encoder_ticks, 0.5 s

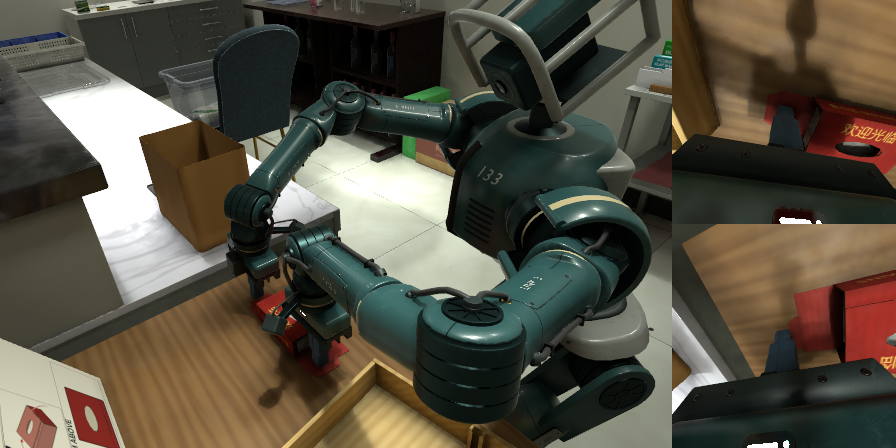R joints 107 -3 -116 65 -71 80 -152, 525 20 14, 9 -15 -98, -56 81 -17, 0. L joints 113 48 -115 117 99 -77 -79, 402 192 13, 2 2 -100, 59 -81 0, 0. Torso joints 251. Base. Camera 354 718 600, 1 -84 -54, -100 2 -6
3266,2011,732,2784,1238,2955,313,0,3338,2590,740,3383,3179,1171,1151,0,251,0,0,2048

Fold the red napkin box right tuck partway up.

3271,2005,741,2777,1246,2966,310,0,3329,2589,733,3383,3169,1182,1153,0,250,0,0,2048
